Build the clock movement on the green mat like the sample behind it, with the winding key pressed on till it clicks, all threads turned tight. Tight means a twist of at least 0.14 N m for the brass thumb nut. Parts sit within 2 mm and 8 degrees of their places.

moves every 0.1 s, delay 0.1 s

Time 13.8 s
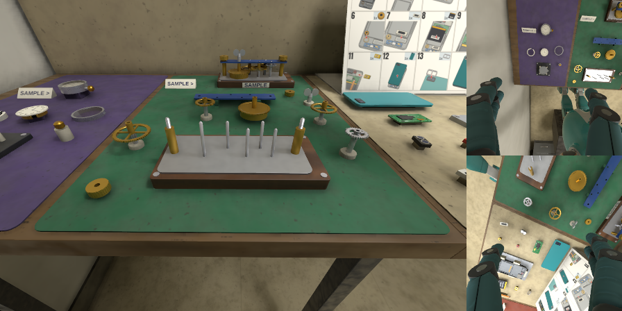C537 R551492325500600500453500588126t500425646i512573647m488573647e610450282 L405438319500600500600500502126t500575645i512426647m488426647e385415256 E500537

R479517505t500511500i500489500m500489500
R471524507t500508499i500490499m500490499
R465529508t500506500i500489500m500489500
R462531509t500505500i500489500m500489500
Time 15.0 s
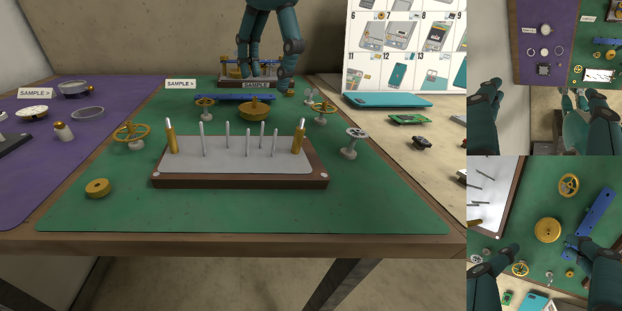C537 R510525334500600500453500588069t500453646i512539646m488539646e577467299 L405438319500600500600500502126t500575645i512426647m488426647e385415256 E500537

hold
R499501500
hold
hold
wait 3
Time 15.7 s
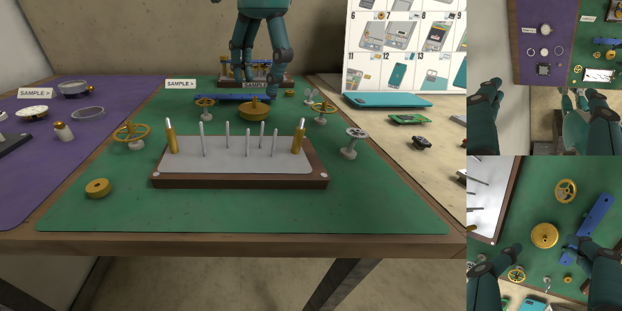C537 R508526334500600500453500588068t500456646i512542647m488542647e575469299 L405438319500600500600500502126t500575645i512426647m488426647e385415256 E500537

R500508501
R500516501t500503500i500497500m500497500
R500521501
R500521501i500498500m500498500
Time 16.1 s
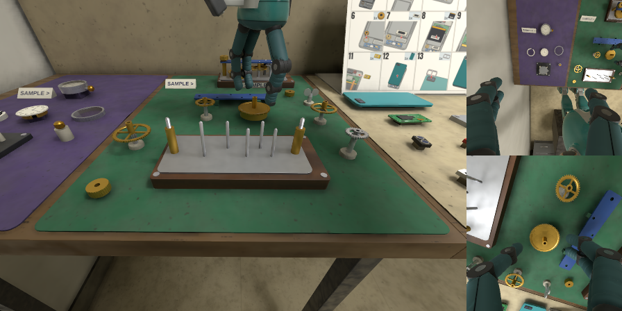C537 R508531334500600500453500588066t500458646i512541647m488541647e574470299 L405438319500600500600500502126t500575645i512426647m488426647e385415256 E500537

R500518500t500505499i500496499m500496499
R500513500t500501500i500499500m500499500
R500507500t500505499i500496500m500496500
R500503500t500499500i500500501m500501500
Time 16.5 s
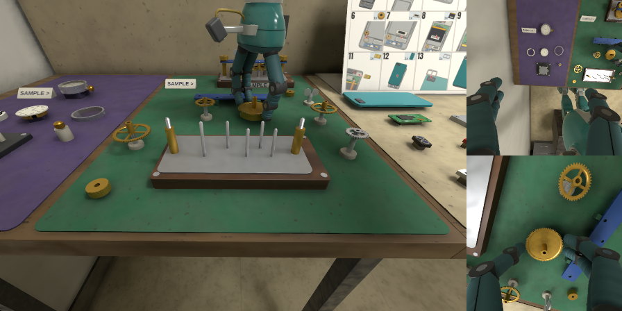C537 R508538335500600500453500588060t500461646i512538646m488538646e574474299 L405438319500600500600500502126t500575645i512426647m488426647e385415256 E500537

hold
Rt500504500i500496500m500496500
hold
Ri500495499
Rt500499500i500495500m500495500
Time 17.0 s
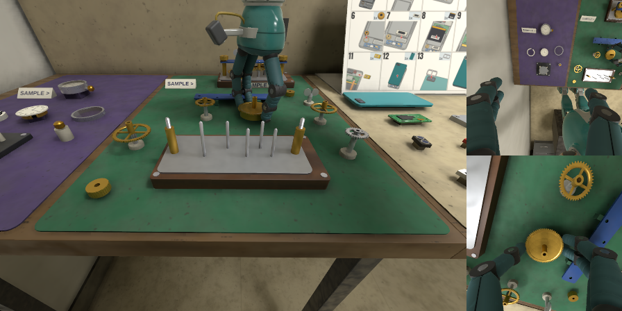C537 R508538335500600500453500588054t500464645i512535647m488535647e574475299 L405438319500600500600500502126t500575645i512426647m488426647e385415256 E500537

Rt500499500i500499500m500495500
Rt500501500m500499500
Rt500506499i500498499m500499499
Rt500507499
Ri500497499
Ri500496500m500497500
